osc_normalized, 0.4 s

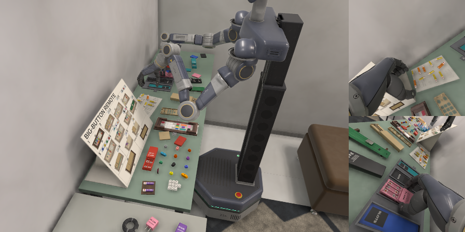R 551 -309 36, -2 2 -100, 1 100 2, 40, tips 16 19 124, 24 74 126, 6 74 125, -10 43 56, -22 42 51. L 534 108 200, 0 1 -100, -100 0 0, 60, tips 15 -9 124, 21 -84 126, 4 -84 125, -12 -85 122, -28 -87 109. Base. Camera 209 1210 915, 13 -76 -63, -98 -19 3

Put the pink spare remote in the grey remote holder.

[-0.003, 0.004, -0.044, 0.000, 0.000, 0.000, 0.48, 0.000, 0.000, 0.000, 0.000, 0.000, 0.000, 0.000, 0.000, 0.000, 0.000, 0.000, 0.000, 0.000, 0.000, 0.000, -0.002, 0.000, 0.001, 0.000, 0.000, 0.000, -0.26, 0.000, 0.000, 0.000, 0.000, 0.000, 0.000, 0.000, 0.000, 0.000, 0.000, 0.000, 0.000, 0.000, 0.000, 0.000, 0.000, 0.000, 0.000]
